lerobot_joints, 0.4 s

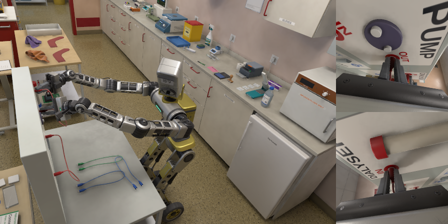R joints 90 22 -44 43 -83 38 52, 752 -160 455, 80 60 0, 0 0 -100, 12. L joints 107 6 -79 36 90 -39 -114, 743 16 439, 82 -48 -31, 3 -50 86, 12. Torso joints 357. Base. Camera 683 1064 1168, -42 -69 -59, -89 44 11
{"right_j1.pos": 89.9, "right_j2.pos": 21.6, "right_j3.pos": -43.7, "right_j4.pos": 42.8, "right_j5.pos": -83.0, "right_j6.pos": 38.1, "right_j7.pos": 52.2, "right_grip.pos": 11, "left_j1.pos": 107.0, "left_j2.pos": 6.5, "left_j3.pos": -79.3, "left_j4.pos": 35.7, "left_j5.pos": 89.6, "left_j6.pos": -39.3, "left_j7.pos": -114.2, "left_grip.pos": 11, "t1.pos": 356.5, "forward.pos": 0.0, "left.pos": 0.0, "turn_left.pos": 0.0}

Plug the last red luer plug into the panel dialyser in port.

{"right_j1.pos": 89.5, "right_j2.pos": 22.4, "right_j3.pos": -43.7, "right_j4.pos": 44.5, "right_j5.pos": -82.9, "right_j6.pos": 38.7, "right_j7.pos": 52.9, "right_grip.pos": 0, "left_j1.pos": 106.7, "left_j2.pos": 6.6, "left_j3.pos": -79.3, "left_j4.pos": 35.7, "left_j5.pos": 88.8, "left_j6.pos": -38.3, "left_j7.pos": -113.9, "left_grip.pos": 0, "t1.pos": 356.7, "forward.pos": 0.2, "left.pos": 0.0, "turn_left.pos": 0.0}
